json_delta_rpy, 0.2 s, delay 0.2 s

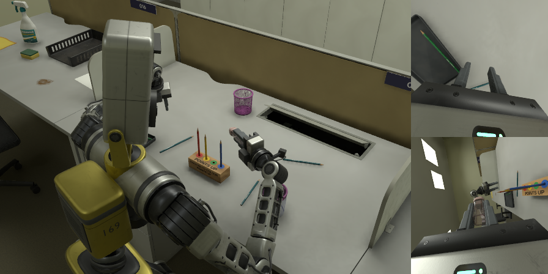R 461 40 254, 22 98 1, 7 0 -100, 21. L 480 530 125, 17 14 -97, 85 -52 8, 40. Base. Camera -295 -743 1053, 50 63 -59, 77 -64 -4

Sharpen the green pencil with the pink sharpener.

{"right": {"position": {"x": -0.5, "y": 0.0, "z": -0.6}, "rotation": {"roll": 0.0, "pitch": -0.6, "yaw": -0.2}, "grip": 0.11}, "left": {"position": {"x": -38.4, "y": 30.3, "z": -18.3}, "rotation": {"roll": -3.7, "pitch": 2.4, "yaw": 16.5}}}
